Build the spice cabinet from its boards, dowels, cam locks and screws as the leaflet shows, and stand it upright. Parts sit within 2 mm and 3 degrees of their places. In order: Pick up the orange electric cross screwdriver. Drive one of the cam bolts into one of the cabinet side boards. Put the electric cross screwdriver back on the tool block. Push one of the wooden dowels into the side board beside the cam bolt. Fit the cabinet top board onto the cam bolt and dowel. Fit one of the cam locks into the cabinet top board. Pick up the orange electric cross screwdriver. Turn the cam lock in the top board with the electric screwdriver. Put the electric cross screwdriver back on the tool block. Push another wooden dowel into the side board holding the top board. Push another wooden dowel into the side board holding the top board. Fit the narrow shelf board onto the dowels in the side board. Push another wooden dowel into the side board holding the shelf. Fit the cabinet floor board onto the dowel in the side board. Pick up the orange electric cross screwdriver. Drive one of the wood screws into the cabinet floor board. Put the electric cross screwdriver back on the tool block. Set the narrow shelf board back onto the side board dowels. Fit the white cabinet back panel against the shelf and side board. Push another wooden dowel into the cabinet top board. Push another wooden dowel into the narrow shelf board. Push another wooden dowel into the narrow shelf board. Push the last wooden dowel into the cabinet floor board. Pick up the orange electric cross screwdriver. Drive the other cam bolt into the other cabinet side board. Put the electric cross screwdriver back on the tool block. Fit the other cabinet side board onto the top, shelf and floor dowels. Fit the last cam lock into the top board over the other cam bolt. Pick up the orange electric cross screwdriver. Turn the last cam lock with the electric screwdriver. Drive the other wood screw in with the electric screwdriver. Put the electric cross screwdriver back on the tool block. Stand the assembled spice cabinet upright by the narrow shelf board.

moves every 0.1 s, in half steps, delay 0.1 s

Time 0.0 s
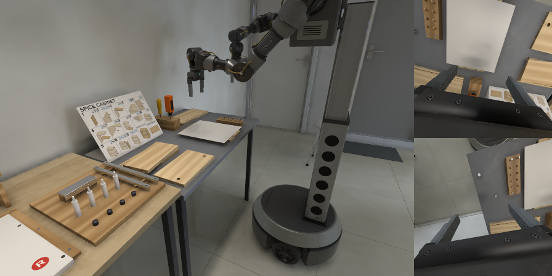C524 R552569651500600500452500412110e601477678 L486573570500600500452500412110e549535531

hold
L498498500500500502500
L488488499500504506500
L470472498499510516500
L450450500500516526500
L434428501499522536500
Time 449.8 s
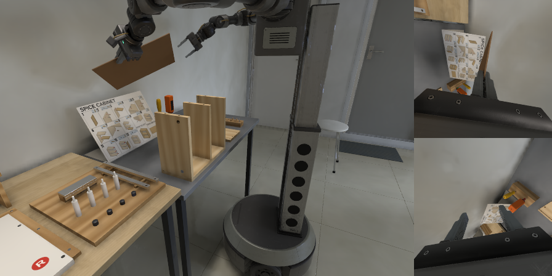C524 R461517636419557485556582511070e572467674 L418517469436557552455418536003e499472382

hold
hold
L494492525479514508500
L486484549455526517500
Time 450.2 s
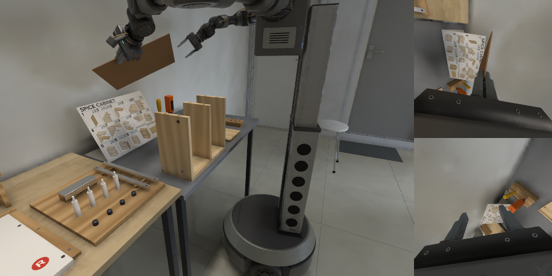C524 R460518636420557485556582510070e572467674 L418517469437557552455418536003e499472382

L479480568445534520500
L479482570447534516500
L485478567447538514500
L495476563447540514500e445442588
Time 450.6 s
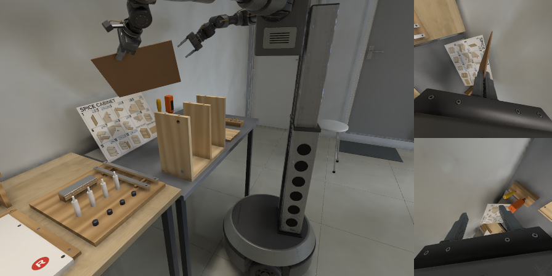C524 R460517636419557485556582510070e572467674 L414514481439567543477434571003e485466396

L518476551449540514500
L539476543449540512500
L555478538448542508500
L559474538448544506500
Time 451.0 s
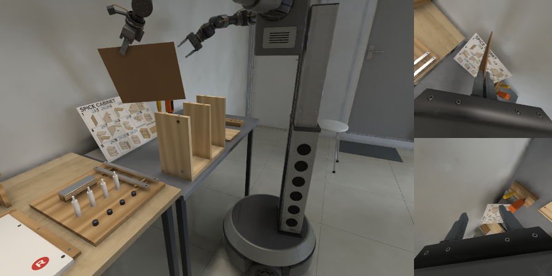C524 R460517636419557485556582511070e572467674 L417510492443576531507466594003e476454412

L561476535450546504500e497414568
L562480529446550502500e508394578
L564476525444554500500e517390587
L564476525446554498500e521402591
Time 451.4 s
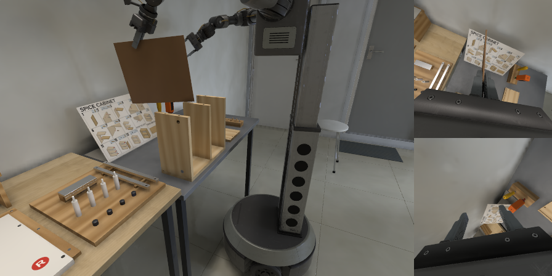C524 R460518636420557485556582510070e572467674 L429505500448583521537500593003e475438426

L564476527450554496500e529408590
L566478527451552494500e530422582
L569482517453552492500e536430574
L573484507455554489500e541436561
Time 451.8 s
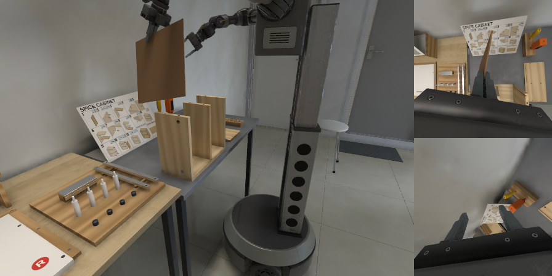C524 R460517636419557485556582510070e572467674 L442501505455589507569529567003e481419443

L574486496459554487500e538448547
L575486490459554485500
L577486488461554483500
L576488492460554481500e546454547
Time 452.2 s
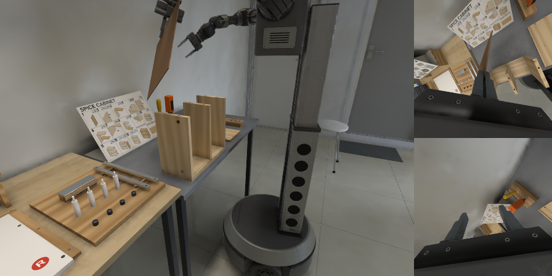C524 R460517636419557485556582510070e572467674 L457498505463593495589537525003e488408454

L574488492462554479500e552452546
L576486492462556477500e543464543
L578486492466556475500e533476538
L572488493468552476500e529480538
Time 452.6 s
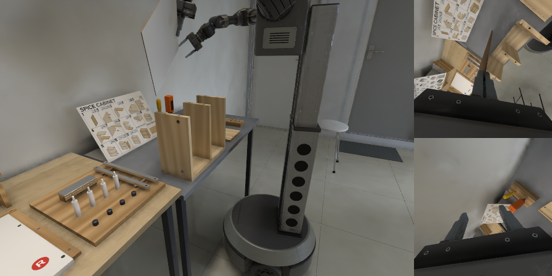C524 R460517636419557485556582510070e572467674 L472495503472594482595525479003e497400461

L546502493481532483500
L518516497491512493500
L502524500
L498522500
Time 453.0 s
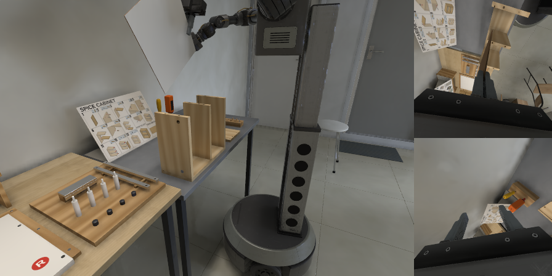C524 R461517636419557485556582510070e572467674 L483495502478594475588509453003e499398466

L500512500496500502500
hold
hold
hold
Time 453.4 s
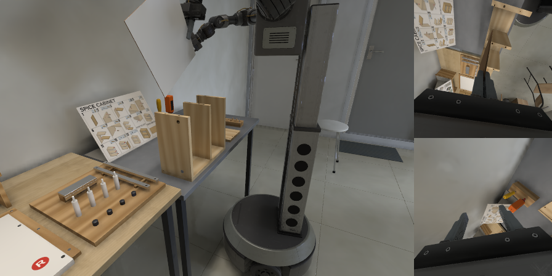C524 R460517636420557485556582510070e572467674 L482499502477594474588508453003e498400468

hold
hold
L498498498
L498498498
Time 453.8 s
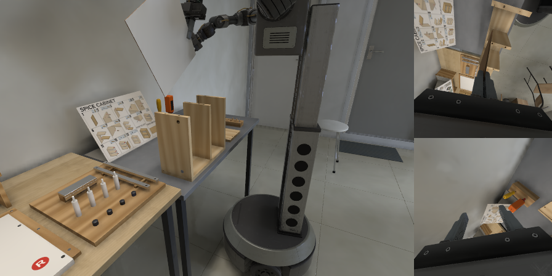C524 R460517636419557485556582510070e572467674 L482499502477594474588508453003e498400468

L500498498
hold
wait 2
L498504498496500502500
L498510498
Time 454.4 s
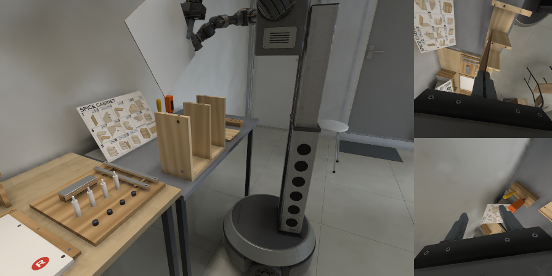C524 R460517636419557485556582510070e572467674 L482499502477594474588508453003e498400467

L496512498496500502500
L496510498496500502500
L498506498
L500502498
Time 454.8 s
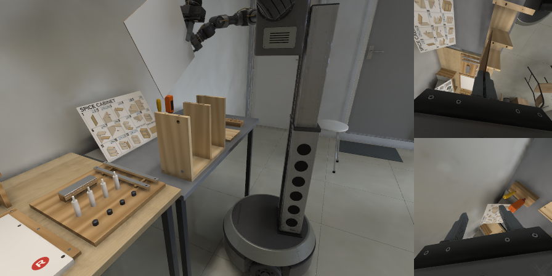C524 R460517636419557485556582510070e572467674 L481501502476593473588508453003e497401469

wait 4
L502498500
hold
hold
hold
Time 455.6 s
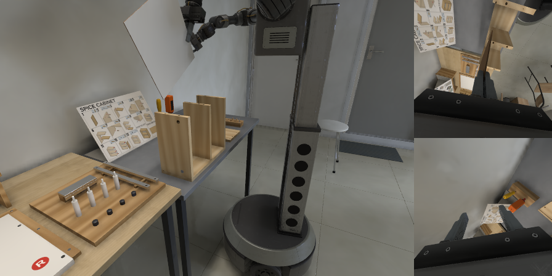C524 R460517636419557485556582510070e572467674 L481501502476593472588508453003e496401470

L502502498
L502506498
L504506498
L506502498498498500500
L508500497
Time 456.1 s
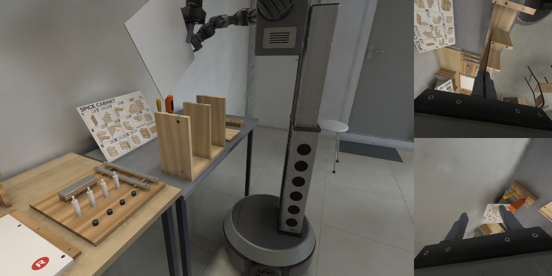C524 R460517636419557485556582510070e572467674 L482503502476593472588508453003e496402470

L506500496498498502500
L502500496
L496500498498498500500
L490500499496500498500
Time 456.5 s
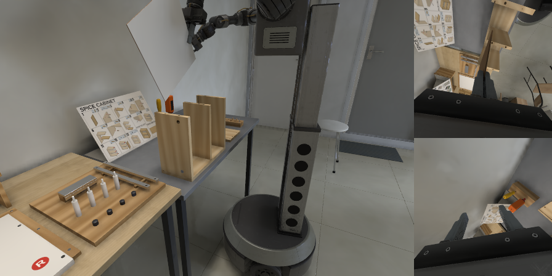C524 R460517636419557485556582510070e572467674 L483503501476593472588509454003e496402470

L490500499
L492500499
L492502499
L496502500
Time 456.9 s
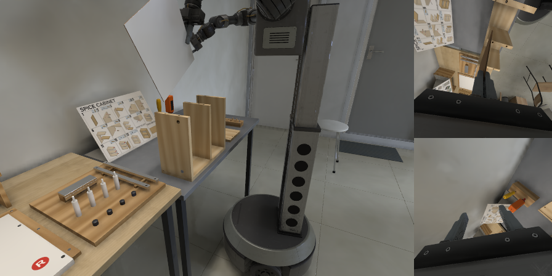C524 R460517636419557485556582510070e572467674 L481503501478593471589507454003e495403470

L500502504496500500500
L504502504496502500500
L504500500496504500500
L504500498496506500500
